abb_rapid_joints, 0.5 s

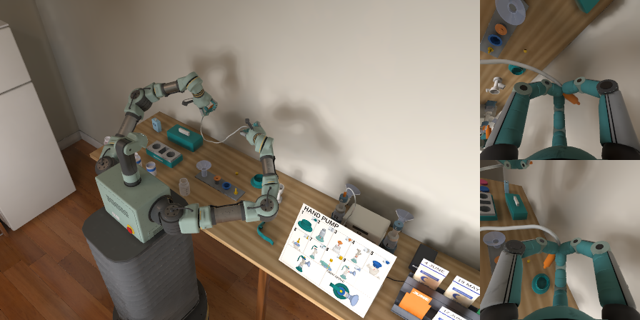R joints 94 48 -68 94 -90 53 -109, 629 -121 389, 54 77 -35, 80 -59 -5, 0, tips 0 -11 133, 6 4 133, -4 4 134. L joints 119 25 -87 76 -127 117 92, 610 142 383, 41 0 -91, 16 98 8, 0, tips 0 12 132, 2 -2 132, -7 -6 131. Torso joints 363. Base. Camera -495 -1012 1468, 57 48 -67, 66 -75 1
T_ROB_R: MoveAbsJ [93.9,47.8,-68.1,94.4,-90.4,52.5,-109.3], vmax, fine, tool0;
T_ROB_R: g_MoveTo 0.0;
T_ROB_R: Set_thumb [0.0,-10.6,132.5];
T_ROB_R: Set_index [6.2,3.6,133.2];
T_ROB_R: Set_middle [-4.2,3.9,133.5];
T_ROB_L: MoveAbsJ [119.0,24.7,-87.4,76.2,-126.6,117.5,91.8], vmax, fine, tool0;
T_ROB_L: g_MoveTo 0.0;
T_ROB_L: Set_thumb [0.0,12.3,131.7];
T_ROB_L: Set_index [2.3,-1.8,131.7];
T_ROB_L: Set_middle [-6.9,-5.7,131.3];
Set_torso [362.8];
Set_base [0.0,0.0,0.0];

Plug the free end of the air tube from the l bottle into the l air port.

T_ROB_R: MoveAbsJ [92.0,47.7,-66.3,94.2,-89.3,49.3,-109.8], vmax, fine, tool0;
T_ROB_R: g_MoveTo 3.4;
T_ROB_R: Set_thumb [0.0,2.3,123.5];
T_ROB_R: Set_index [-10.8,-6.5,118.1];
T_ROB_R: Set_middle [12.8,-7.2,117.5];
T_ROB_L: MoveAbsJ [120.6,24.4,-87.6,76.1,-126.4,117.4,89.1], vmax, fine, tool0;
T_ROB_L: g_MoveTo 13.4;
T_ROB_L: Set_thumb [0.0,-5.5,118.2];
T_ROB_L: Set_index [-19.7,11.4,107.5];
T_ROB_L: Set_middle [14.1,7.6,110.0];
Set_base [0.0,-0.1,0.0];
